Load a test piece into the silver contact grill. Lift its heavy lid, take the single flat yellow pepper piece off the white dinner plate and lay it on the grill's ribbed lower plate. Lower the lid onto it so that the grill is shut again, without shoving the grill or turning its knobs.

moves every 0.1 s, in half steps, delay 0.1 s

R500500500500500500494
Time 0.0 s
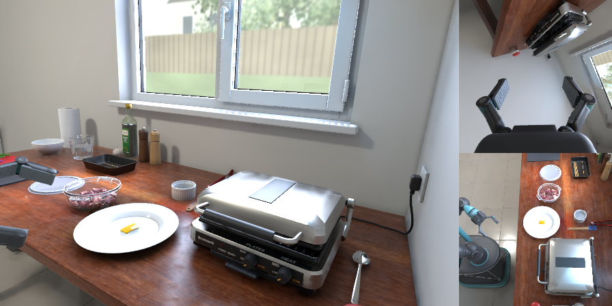C514 R436542338586538535482459589096e407547228

R509502506501500504500
R524504515504502509481
R538508527506504518500
R552510536508506524500
R563510543512508529477
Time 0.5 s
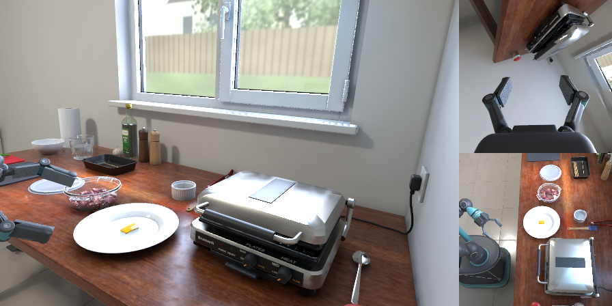C514 R444544344581547534490453588077e394545231

R569510545513508530500
R573508547514508532481
R575508549514508532500
R576510550514508535500
R577512552514508535500
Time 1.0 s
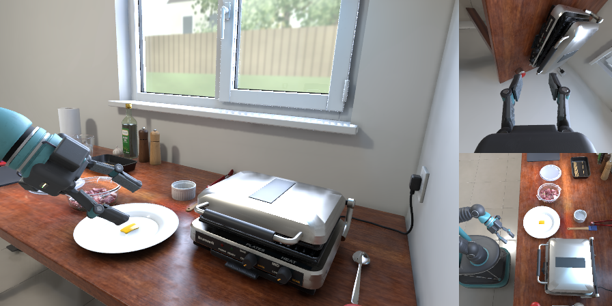C514 R464546356567566535513443581050e382537254

R577512552513508533500
R576514550514508532500
R572518548514508532500
R565522546513506530500
R552522539511506524500
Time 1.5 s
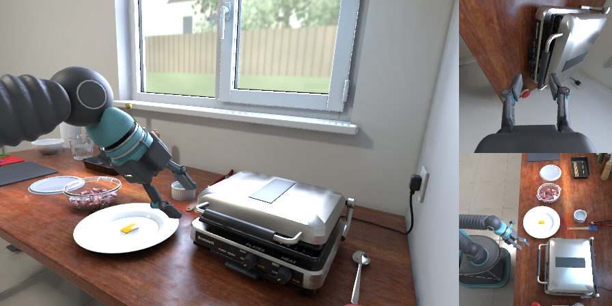C514 R483551370547579540536442573050e394533278

R535522526508504517500
R519516515506502511500
R508508507
R501502502500502500500
hold
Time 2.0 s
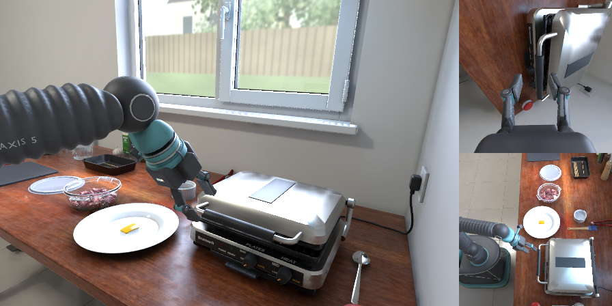C514 R488554374541581542543442569050e399533283

hold
R507512512
R515528529
R523544540501500502500
R526548541
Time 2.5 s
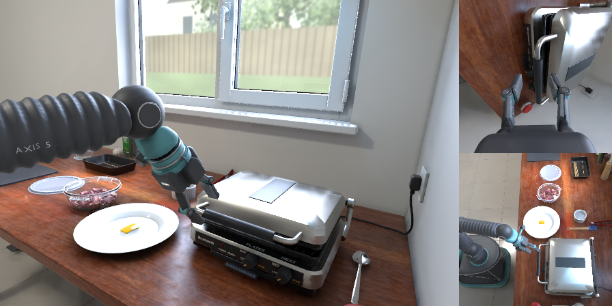C514 R491560379541581542544442569051e402533287

R524546532
R517534522
R508518511501500502500
hold
R502500499500500500500
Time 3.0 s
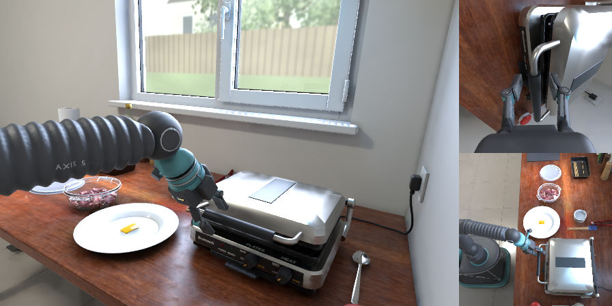C514 R495567384540581542544443569051e406534290

R500500500500500500460
R500500500500500500460
R500500500500500500460
hold
hold
R499500498500500500462
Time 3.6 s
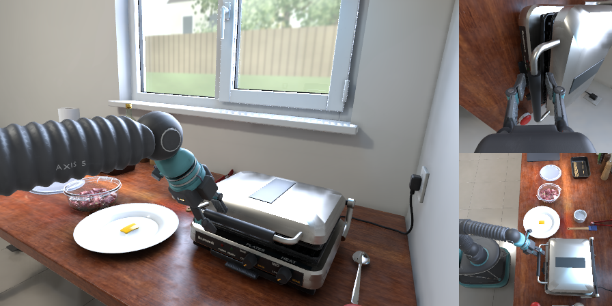C514 R495567384540582542544443569020e406534290

hold
hold
R500496500
R501478502503500498500
R504454505506500495500
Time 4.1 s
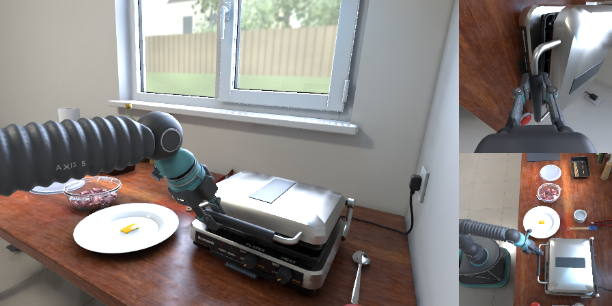C514 R495566384540582542544443569020e406534290

R508424511511500492500
R510406517519502488500
R518396527525502483500
R523394533528502481500
R526398541531500481500
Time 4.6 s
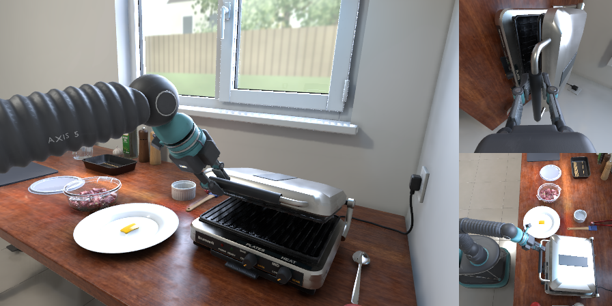C514 R498544388547571553538430560020e407534292

R529398545534500479500
R532404549534500479500
R536410553534502479500
R537414555536502478500
R536420558536500478500
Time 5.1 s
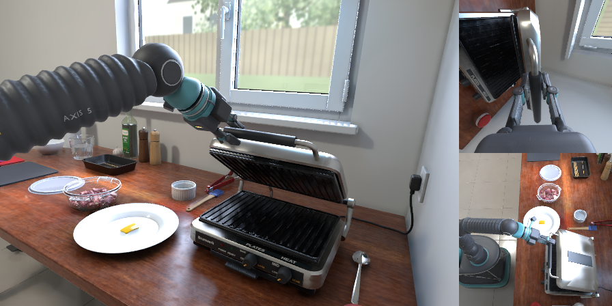C514 R506520401557545569524411538020e413536298

R538426559536500478500
R538432559536502478500
R540436560534502479500
R540438560534500479500
R540448560534500479500
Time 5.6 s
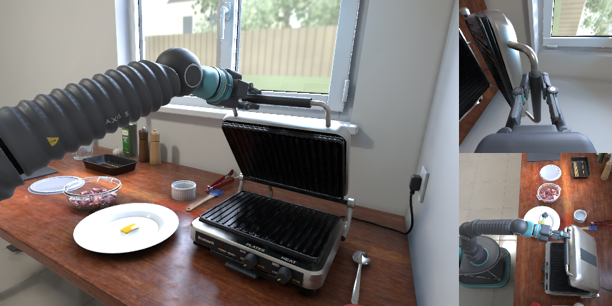C514 R516503417562513578507401511020e423541309

R540452560534500479500
R542456561534502479500
R542460561536502478500
R538466557533500477500
R534472552530500480500
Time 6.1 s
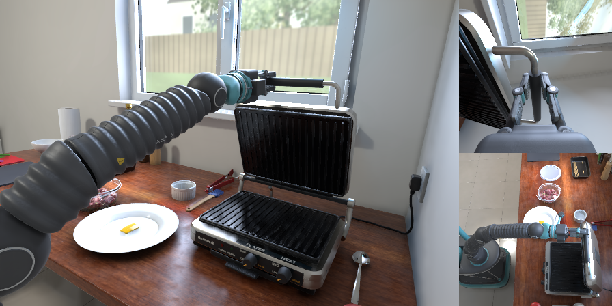C514 R527494434561480577489402483020e436553326

R526478538524502485500
R518484524519502488523
R510488510
hold
hold
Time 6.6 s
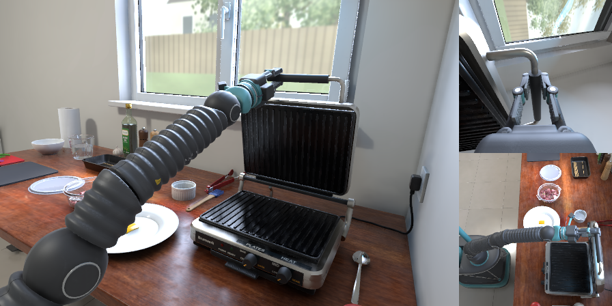C514 R531492441560467573482406472020e444565337

hold
hold
hold
hold
R498500501
hold
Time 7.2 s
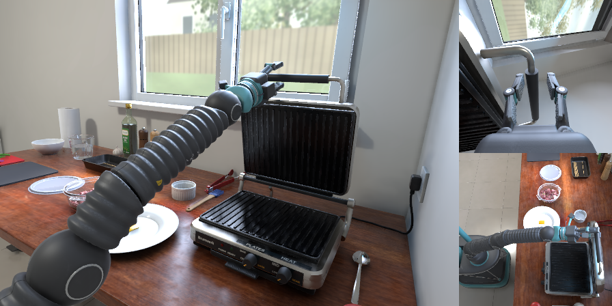C514 R532491440560466573481406471044e445566338

hold
hold
R490504487495500504500
R479510476488500507500
R457512460481500515500
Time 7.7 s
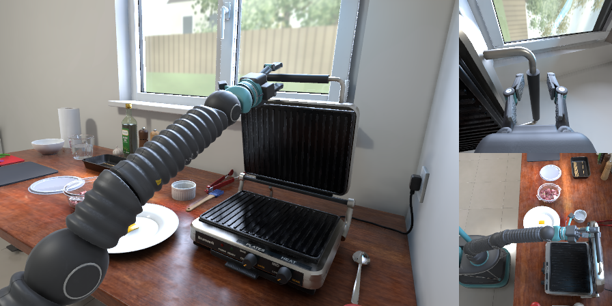C514 R530492439560468573483405473044e440558332

R449530459473500521500
R435532451473502523500
R431540455472502526500
R424544460472504529500
R421544465473504531500
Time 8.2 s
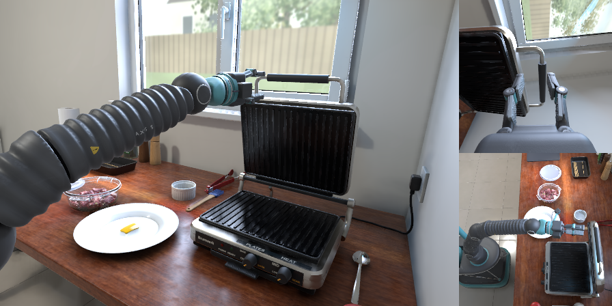C514 R514500428564497577502400495044e421541313

R417548470477506533500
R417550473480506533503
R416552478481508535500
R415554481484510535500
R416556486487510535500
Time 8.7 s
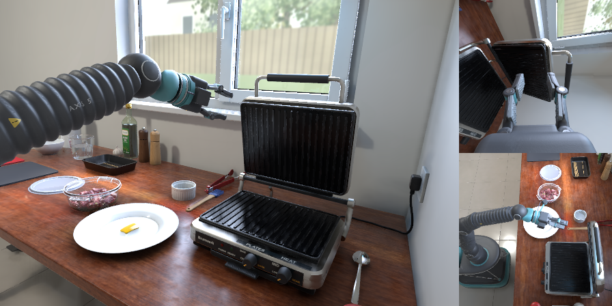C514 R492514420564531570531406512046e409536303

R419556486489512536500
R422558489492514536500
R422558494495514536503
R426556496497514535500
R429556496498516537500
